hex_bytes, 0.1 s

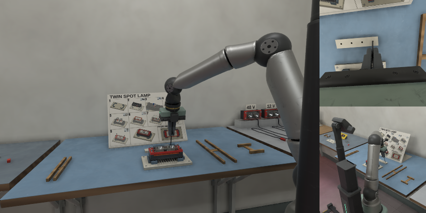R 47 229 825, -5 97 26, 98 0 19, 4. Base. Camera 318, 0 13 99, 100 3 0

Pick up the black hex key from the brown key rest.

81A7FF790800800800FFF800800800
